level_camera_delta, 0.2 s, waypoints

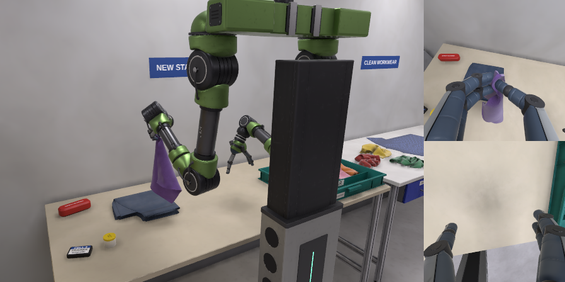R 149 587 1532, 10 99 11, 86 -14 50, 126, tips 0 -75 146, 12 74 146, -12 74 147. L -255 379 1389, -37 67 64, 83 -7 55, 0, tips 0 8 142, 12 -10 145, -12 -7 144. Base. Camera 815, 0 28 96, 100 0 0

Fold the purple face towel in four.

R499500500500500500500t500500500i500500500m500500500 L498500500t500486493i500513494m500509496 B489458500
